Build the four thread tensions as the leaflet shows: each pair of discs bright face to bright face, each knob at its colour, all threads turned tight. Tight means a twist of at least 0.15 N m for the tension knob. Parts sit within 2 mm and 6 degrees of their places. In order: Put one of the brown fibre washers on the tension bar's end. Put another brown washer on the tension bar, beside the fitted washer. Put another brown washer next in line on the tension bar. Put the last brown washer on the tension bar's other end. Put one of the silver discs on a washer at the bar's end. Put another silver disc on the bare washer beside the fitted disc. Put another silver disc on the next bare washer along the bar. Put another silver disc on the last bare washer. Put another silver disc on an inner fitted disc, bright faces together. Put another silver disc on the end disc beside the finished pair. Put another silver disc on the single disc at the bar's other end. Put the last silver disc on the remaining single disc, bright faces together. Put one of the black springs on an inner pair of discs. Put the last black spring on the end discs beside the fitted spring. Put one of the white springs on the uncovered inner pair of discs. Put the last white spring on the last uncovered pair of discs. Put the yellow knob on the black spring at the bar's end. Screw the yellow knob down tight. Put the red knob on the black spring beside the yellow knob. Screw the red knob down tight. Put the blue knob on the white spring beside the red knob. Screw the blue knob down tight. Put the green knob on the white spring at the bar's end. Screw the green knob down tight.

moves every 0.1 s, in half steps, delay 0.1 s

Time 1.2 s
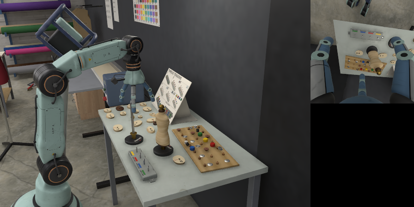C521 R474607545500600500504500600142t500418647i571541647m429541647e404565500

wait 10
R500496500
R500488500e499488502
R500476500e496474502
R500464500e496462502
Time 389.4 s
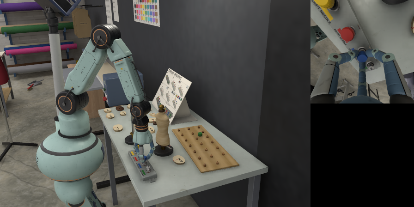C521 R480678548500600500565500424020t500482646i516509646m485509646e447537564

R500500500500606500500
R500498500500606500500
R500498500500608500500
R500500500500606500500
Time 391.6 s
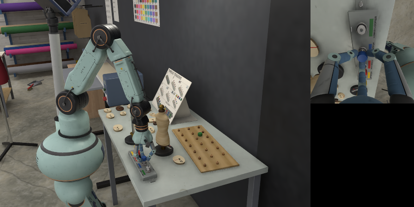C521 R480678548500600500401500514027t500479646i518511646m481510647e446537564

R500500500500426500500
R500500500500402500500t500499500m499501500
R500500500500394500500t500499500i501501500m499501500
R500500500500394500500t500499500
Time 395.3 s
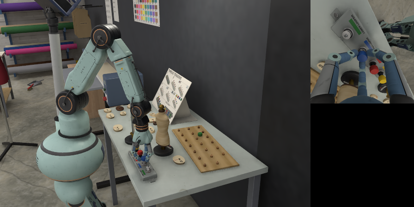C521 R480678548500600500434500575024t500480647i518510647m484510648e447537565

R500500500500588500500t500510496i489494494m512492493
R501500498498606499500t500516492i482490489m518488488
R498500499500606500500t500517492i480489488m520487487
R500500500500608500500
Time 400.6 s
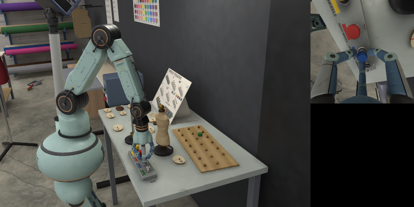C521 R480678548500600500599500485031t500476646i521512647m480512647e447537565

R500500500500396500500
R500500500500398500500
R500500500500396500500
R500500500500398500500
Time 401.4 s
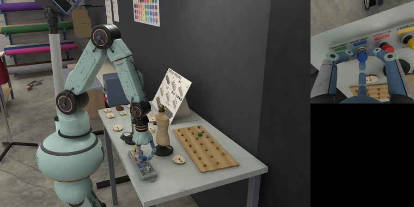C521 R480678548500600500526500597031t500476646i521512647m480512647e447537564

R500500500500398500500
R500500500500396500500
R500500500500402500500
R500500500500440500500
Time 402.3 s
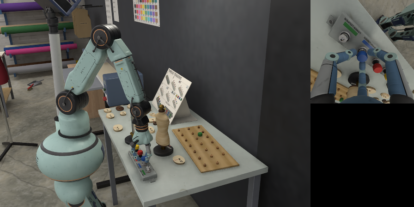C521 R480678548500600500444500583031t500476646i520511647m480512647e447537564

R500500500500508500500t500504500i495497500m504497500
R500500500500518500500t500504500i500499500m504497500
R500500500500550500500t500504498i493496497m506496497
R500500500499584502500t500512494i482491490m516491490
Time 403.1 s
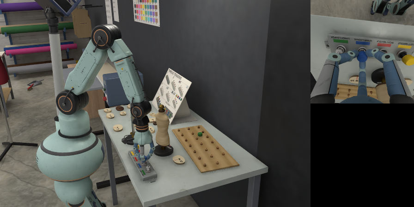C521 R480678548500600500536500593020t500482646i516508646m485509646e447537564

R500498500500600500500
R500498500500602500500
R500498500500602500500
R500498500498602499500
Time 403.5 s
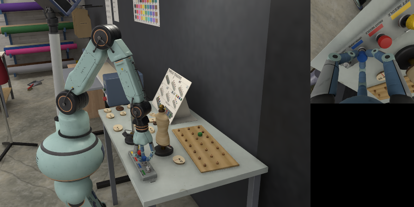C521 R480678548500600500586500551020t500482645i516508646m485509646e447537564

R500498500500600500500
R500498500500600500500
R500498500500602500500
R500498500500602500500
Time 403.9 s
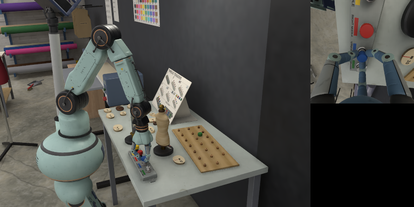C521 R480678548500600500598500478020t500482645i516508646m485509646e447537564

R500498500500602500500
R500498500500600500500
R500498500500600500500
R500498500500602500500i472488482m524483482
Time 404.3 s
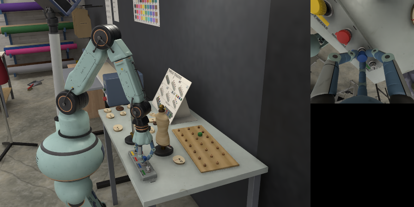C521 R480678548500600500547500412020t500482645i516508646m486510646e447537564

R500498500500602500500
R502498501500600500500
R502498501500586500500
R502498501498570499500i471490482m522481483
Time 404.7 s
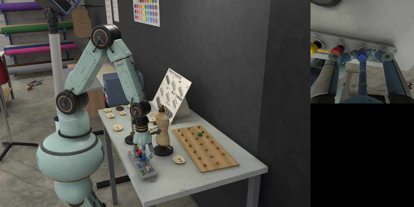C521 R480678548500600501485501401020t500482645i517507646m487511646e447537564

R502498501498556499500
R501498498500544500500i469493482m520478483
R501498498500536500500
R503498499500530500500
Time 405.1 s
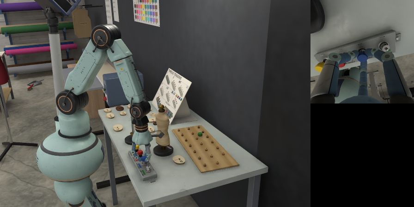C521 R479678548500600500449500414020t500482645i517506646m488512645e447537564

R501498498500526500500i468494482m519477483
R501498498500522500500
R500498500500518500500t501519490i468496482m518475483
R500498500500516500500
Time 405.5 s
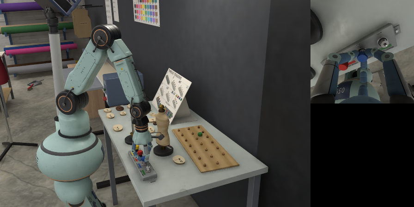C521 R480678548501600500434500425020t500482645i517505646m488513645e447537564

Rt501519490i467497482m518473483
hold
Ri468499482m518472481
hold
R499498502500504500500t501519490i468500483m518470481
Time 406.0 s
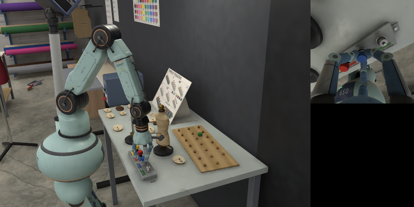C521 R480678548501600500431500428019t500482645i516505646m487513646e447537564

R499498502500512500500
R499498502500520500500t501519490i468501483m517469481
R498498503500526500500
R498498503500528500500t501519490i468503483m517468480
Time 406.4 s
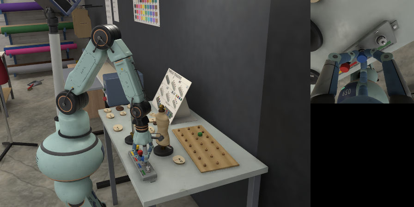C521 R480678548501600500424501435019t500482645i515505645m486513646e447537564

R498498503500526500500
R498498503499522502500
R498498503499518502500t501519490i468504483
R498500503500516500500t501519490
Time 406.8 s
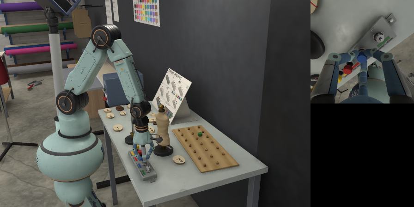C521 R480678548500600500415500448019t500482645i515505646m486513646e447537564

Rt501519490
R498498503500506500500t501519490
Rt501519490
Rt501519490
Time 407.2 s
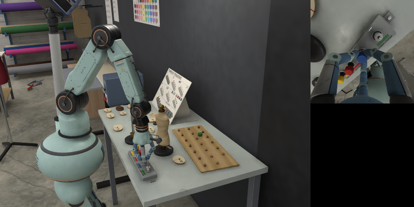C521 R480678548500600500412500452019t500482645i515505645m486513646e447537564

Rt501514493i475500487m515475485
Rt500505498i492499497m506493497
Rt500499500i501501500m499500500
Rt500497500i502503500m497501500
Rt500495500i503504500m494501500
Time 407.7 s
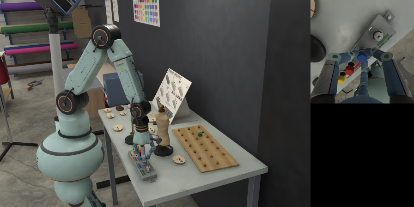C521 R480678548500600500412500453023t500481646i518504646m487516646e447537565

Rt500491500i507508500m490501500
Rt500494501i507509500m491500500
Ri504507501m494499501
R500498500t500499501i501503501
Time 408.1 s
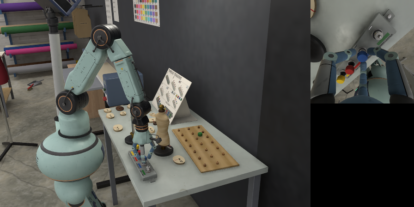C521 R480678548500600500412500453039t500473646i525512646m477516646e447537565

R500484500m499499500
R503470499i499500500
R509464500500498500500
R521464503
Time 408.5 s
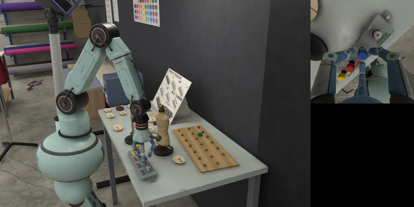C521 R480674548500600500412500453041t500472647i525514647m476514646e443534566

R547464506500494500500
R571464508500488500500
R595462515502482501500
R607464522502476501500
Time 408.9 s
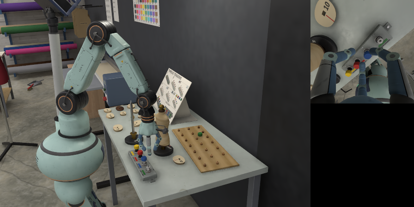C521 R492666550500600500415500448040t500472647i525514647m476514646e444535569

R611470528500468500500
R601478532500460500500
R593484539501450498500
R582492546501444498500
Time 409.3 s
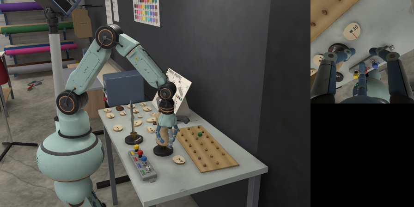C521 R515659557499600500432499427040t500472647i525514647m476514646e453541572

R570498556501434498500
R558502560501426498500
R547504563501424498500
R541504562501424498500
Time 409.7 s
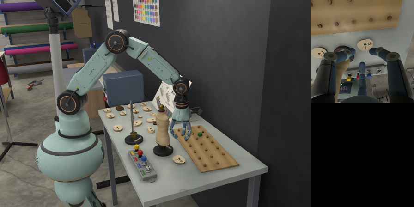C521 R530659571500600500484500401040t500472647i525514647m476514646e460546578

R537504565500424500500
R537504565502422501500
R540506568502422501500
R543506575501422498500
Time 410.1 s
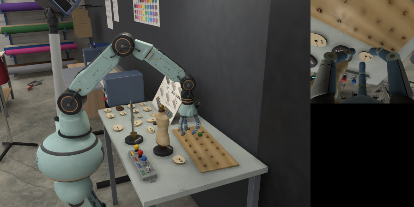C521 R538660586499600500541500409040t500472647i525514647m476514646e465552584

R547508584501422498500
R552512591503424499500
R552522596502434501500
R551530598500444500500
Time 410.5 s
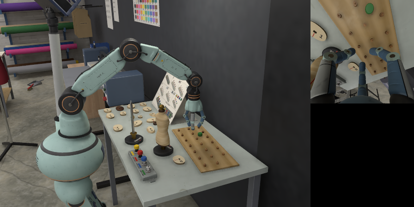C521 R547662602499600500580501440040t500472647i525514647m476514646e472562593

R544538589501458498500
R533540572501472498500
R521540549501484498500
R513538530501492498500
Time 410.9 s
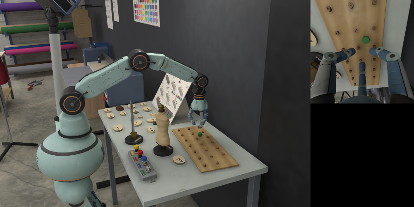C521 R556671621499600500594500466040t500472647i525514647m476514646e478576602

R507530516
R502520504
R500512500
R501506498
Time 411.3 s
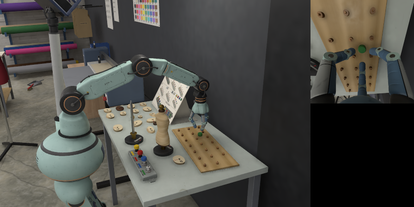C521 R557676623500600500595500467040t500472647i525514647m476514646e480580603

hold
R498502499
hold
R500500500
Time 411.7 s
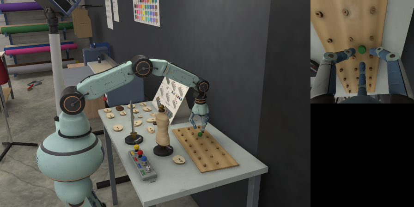C521 R557676623500600500594500467040t500472647i525514647m476514646e480580603

hold
R501510498
R500522496
R499530497
